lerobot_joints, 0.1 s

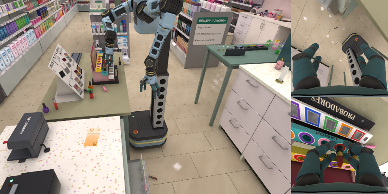R joints 68 6 -103 99 51 -76 -11, 358 87 1027, 23 10 -97, -39 92 0, 17, tips 18 -17 131, 19 16 131, -19 18 131, -19 -17 131. L joints 33 118 -110 125 -124 18 -24, 85 478 985, 0 0 -100, 64 -77 0, 100, tips 18 58 131, 19 -58 131, -19 -57 131, -19 58 131. Torso joints 928. Base. Camera 286 1383 1610, -15 -80 -58, -99 17 3
{"right_j1.pos": 67.6, "right_j2.pos": 5.5, "right_j3.pos": -102.6, "right_j4.pos": 99.1, "right_j5.pos": 50.6, "right_j6.pos": -76.5, "right_j7.pos": -11.3, "right_grip.pos": 15, "right_thumb_x.pos": 18.5, "right_thumb_y.pos": -16.5, "right_thumb_z.pos": 131.1, "right_index_x.pos": 18.6, "right_index_y.pos": 16.5, "right_index_z.pos": 130.9, "right_middle_x.pos": -18.6, "right_middle_y.pos": 17.5, "right_middle_z.pos": 131.1, "right_ring_x.pos": -18.6, "right_ring_y.pos": -17.0, "right_ring_z.pos": 131.2, "left_j1.pos": 32.8, "left_j2.pos": 118.5, "left_j3.pos": -110.1, "left_j4.pos": 124.9, "left_j5.pos": -124.1, "left_j6.pos": 18.2, "left_j7.pos": -24.4, "left_grip.pos": 89, "left_thumb_x.pos": 18.3, "left_thumb_y.pos": 58.2, "left_thumb_z.pos": 131.3, "left_index_x.pos": 18.6, "left_index_y.pos": -57.5, "left_index_z.pos": 131.0, "left_middle_x.pos": -18.6, "left_middle_y.pos": -57.5, "left_middle_z.pos": 131.3, "left_ring_x.pos": -18.6, "left_ring_y.pos": 57.8, "left_ring_z.pos": 131.1, "t1.pos": 927.8, "forward.pos": 0.0, "left.pos": 0.0, "turn_left.pos": 0.0}

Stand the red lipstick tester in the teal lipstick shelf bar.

{"right_j1.pos": 68.1, "right_j2.pos": 5.8, "right_j3.pos": -102.2, "right_j4.pos": 99.9, "right_j5.pos": 51.1, "right_j6.pos": -77.1, "right_j7.pos": -11.3, "right_grip.pos": 24, "right_thumb_x.pos": 18.5, "right_thumb_y.pos": -21.2, "right_thumb_z.pos": 131.1, "right_index_x.pos": 18.6, "right_index_y.pos": 21.7, "right_index_z.pos": 131.0, "right_middle_x.pos": -18.6, "right_middle_y.pos": 20.3, "right_middle_z.pos": 131.0, "right_ring_x.pos": -18.6, "right_ring_y.pos": -20.2, "right_ring_z.pos": 131.2, "left_j1.pos": 32.9, "left_j2.pos": 118.5, "left_j3.pos": -110.2, "left_j4.pos": 125.0, "left_j5.pos": -124.2, "left_j6.pos": 18.2, "left_j7.pos": -24.3, "left_grip.pos": 89, "left_thumb_x.pos": 18.3, "left_thumb_y.pos": 58.3, "left_thumb_z.pos": 131.3, "left_index_x.pos": 18.6, "left_index_y.pos": -57.8, "left_index_z.pos": 130.9, "left_middle_x.pos": -18.6, "left_middle_y.pos": -57.8, "left_middle_z.pos": 131.2, "left_ring_x.pos": -18.6, "left_ring_y.pos": 57.7, "left_ring_z.pos": 130.8, "t1.pos": 927.9, "forward.pos": 0.0, "left.pos": -0.1, "turn_left.pos": 0.0}
